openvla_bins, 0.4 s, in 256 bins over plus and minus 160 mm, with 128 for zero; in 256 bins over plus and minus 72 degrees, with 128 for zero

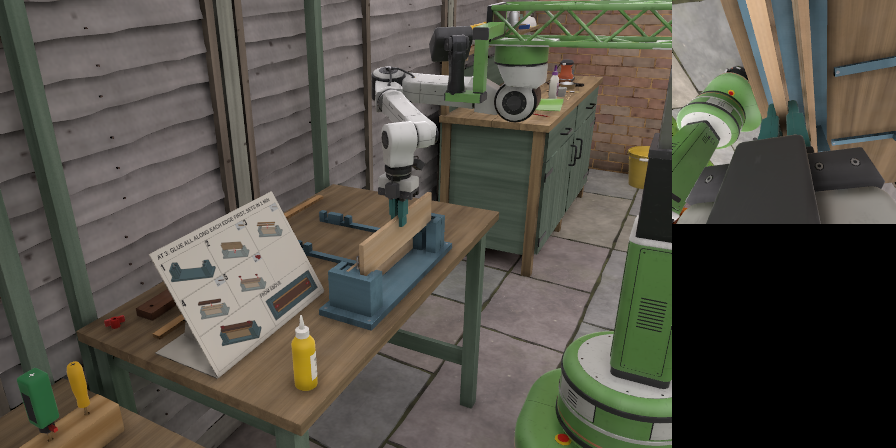R 166 -10 1578, 5 92 40, -85 -17 50, 12. Base. Camera 800, -4 -92 -39

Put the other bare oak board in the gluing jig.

129 137 132 128 128 128 0 128 128 128
